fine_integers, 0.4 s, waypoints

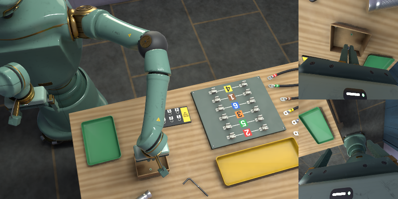R 409 48 1065, 0 0 -100, 0 -100 0, 110. L 588 396 919, -1 1 -100, 4 -100 -1, 6. Camera 829 328 1902, -43 9 -90, 18 98 2
40916,4848,106492,31410,15,-23,11000,58813,39551,91933,-31330,-581,142,588

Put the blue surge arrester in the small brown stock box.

40863,4875,106530,31412,16,-12,11000,58800,39569,88933,-31332,-567,152,17
